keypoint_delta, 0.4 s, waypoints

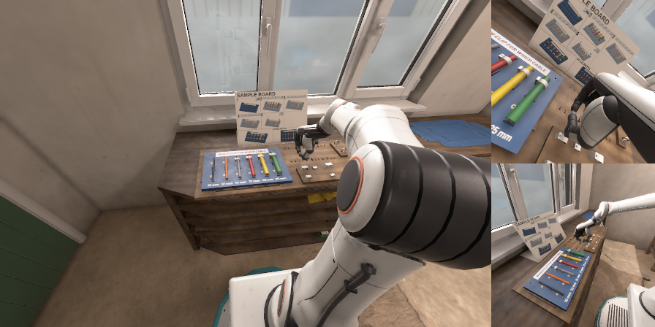R 258 488 601, 1 100 -1, -12 1 99, 0, tips 25 52 154, 26 80 157, 9 64 89, -14 60 79, -31 60 72. Base. Head -7 42. Camera 578, 0 67 74, 100 0 0

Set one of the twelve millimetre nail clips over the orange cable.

R354500504498499501498499501t501506498i501494498m500500500r500500500l501500500 B500500500 E500500
